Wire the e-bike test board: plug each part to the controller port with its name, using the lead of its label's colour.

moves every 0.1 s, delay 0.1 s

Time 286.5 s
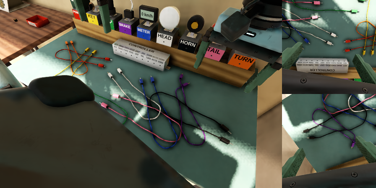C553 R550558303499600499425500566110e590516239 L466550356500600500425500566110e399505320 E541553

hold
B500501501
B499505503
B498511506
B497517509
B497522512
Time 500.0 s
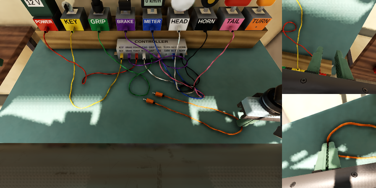C560 R590612281499600493400500509002e646544233 L401568313501595531400500502027e357537236 E500560

R512506502
R506503501
hold
R500500500
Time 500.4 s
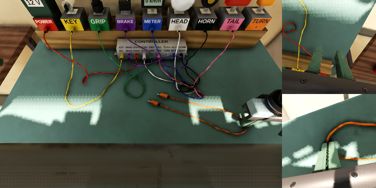C560 R593614281499600494400500509002e646543231 L401568313501595531400500502027e357537236 E500560

hold
hold
hold
hold
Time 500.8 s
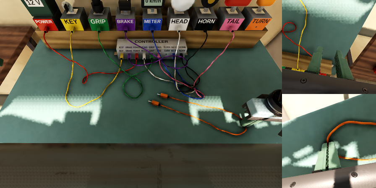C560 R593614281499600494400500509002e646543231 L401568313501595531400500502027e357537236 E500560

hold
hold
hold
hold
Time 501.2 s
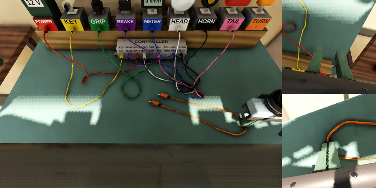C560 R593614281499600494400500509002e646543231 L401568313501595531400500502027e357537236 E500560

R500500500500500500525
hold
hold
hold
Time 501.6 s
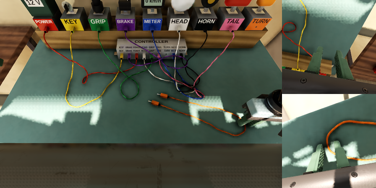C560 R593614281499600494400500509027e646543231 L401568313501595531400500502027e357537236 E500560

hold
hold
R501493502501497501500
R501484504501493502500
R500476506501488503500
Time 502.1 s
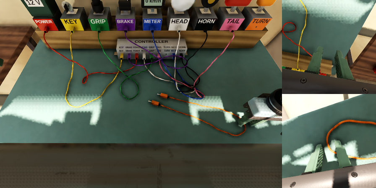C560 R593611282498600495400498504027e647542230 L401568313501595531400500502027e357537236 E500560

R496472508502486503500
R485474510502484504500
R473479513502482504500
R466487514503481504500e493500530
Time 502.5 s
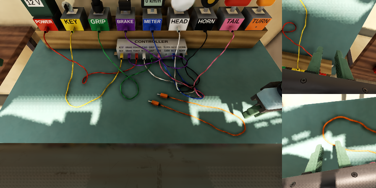C560 R587600286494600497402493481027e646542234 L401568313501595531400500502027e357538236 E500560

R463493514503482504500e491500533
R463496513503482504500e489499534
R462497512504482505500
R463498511504482505500
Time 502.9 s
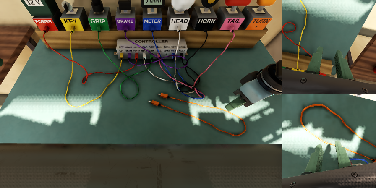C560 R571597292488599499412489455027e641541248 L401568313501595531400500502027e357537236 E500560

R463499511504482504500
R463499512504482504500
R464499513505482504500
R464500514505482504500
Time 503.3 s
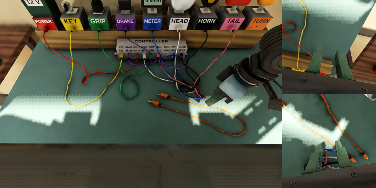C560 R556597297482598502428488432027e634543261 L401568313501595531400500502027e357537236 E500560

R464500515505483503500
R464500515506483503500
R464501515506483503500e479503524
R465502515506482503500e477502523
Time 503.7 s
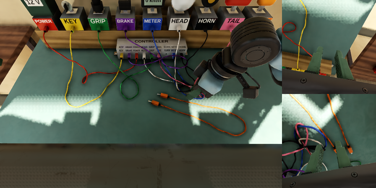C560 R542597303477597504446491417027e627545271 L401568313501595531400500502027e357537236 E500560

R465505514507482503500e477504521
R471512511506484503500e481508516
R478516507505487503500
R488518503504491502500
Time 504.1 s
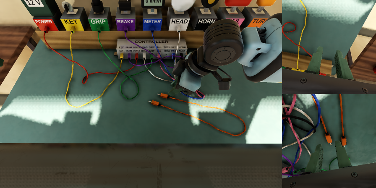C560 R528602309472596506470497405027e617548281 L401568313501595531400500502027e357537236 E500560

R496518500503494501500
R500512500
hold
hold
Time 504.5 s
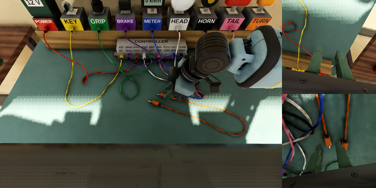C560 R527607309470595507476499403027e616551281 L401568313501595531400500502027e357537236 E500560

hold
R499507500500502500500
R498514501
R498516501500502500500
R500514501
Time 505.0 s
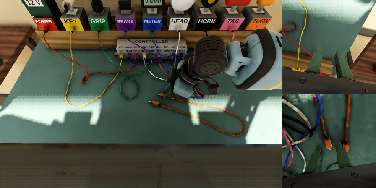C560 R526611309471595507474499404027e615554281 L401568313501595531400500502027e357537236 E500560

R500511500
R500507500
R500503500
hold
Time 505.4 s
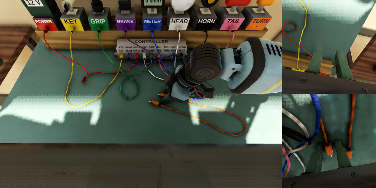C560 R526614309471595508473499404027e615555281 L401568313501595531400500502027e357537236 E500560

R500502500500500500473
hold
hold
hold
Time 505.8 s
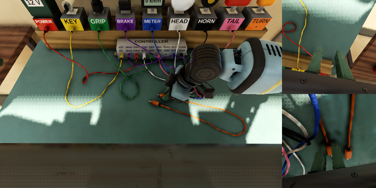C560 R526614309470595508473499404011e615555281 L401568313501595531400500502027e357537237 E500560

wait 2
R501493498
R501483495500502500500
R500477493499507499500
R500476493499512498500e499485504
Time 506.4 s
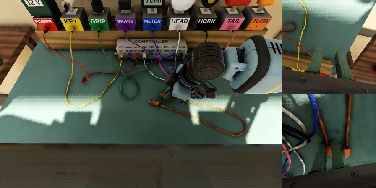C560 R526610308471595508470499405011e616553280 L401568313501595531400500502027e357537236 E500560

R500474493499516498500
R500473494498517498500
R501472498498518498500
R502473504499518499500
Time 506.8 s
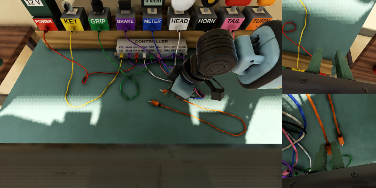C560 R526599305476596513449499414011e615546283 L401568313501595531400500502027e357537236 E500560

R502478513499518499500
R503485521499518499500
R504491526500518499500
R504495528501518499500e491493506
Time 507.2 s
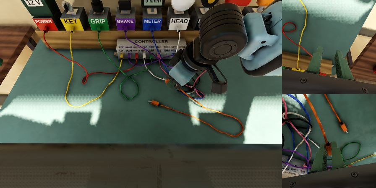C560 R528590312482597517427499431011e612542285 L401568313501595531400500502027e357537236 E500560

R504498528501518499500
R504500528501518499500
R503501528501518500500
R503501529501518500500
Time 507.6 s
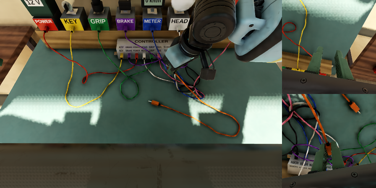C560 R530589323489597522412500453011e608541287 L401568313501595531400500502027e357537236 E500560

R503501529502518500500
R503502528502518500500
R502503528503518501500e488499506
R502504528503517501500e488499506
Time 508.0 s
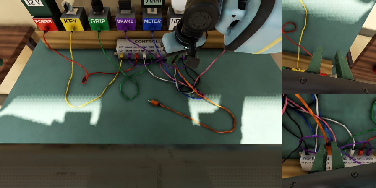C560 R531590336495596526402501479011e603542290 L401568313501595531400500502027e357537236 E500560

R501507529503515501500e485503507
R501514529502513501500e485506507
R500521522502508501500
R500526513
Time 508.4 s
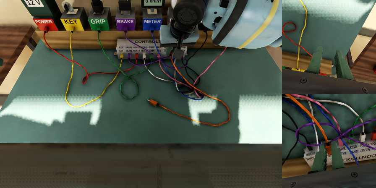C560 R531595348500596529400500500011e598544293 L401568313501595531400500502027e357538236 E500560

R500526505
R500524501
R500520499
R500513500
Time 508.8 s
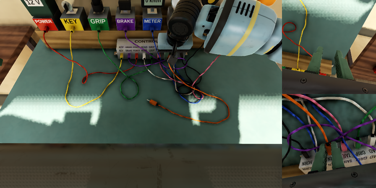C560 R531605350500595530400500501011e597549293 L401568313501595531400500502027e357537236 E500560

R500507500
hold
hold
hold
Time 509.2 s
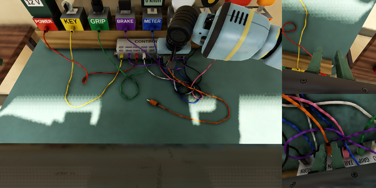C560 R531608350500595530400500501011e597550293 L401568313501595531400500502027e357537236 E500560

R500500502
R500501503
R500501505
R500500506
R500500509
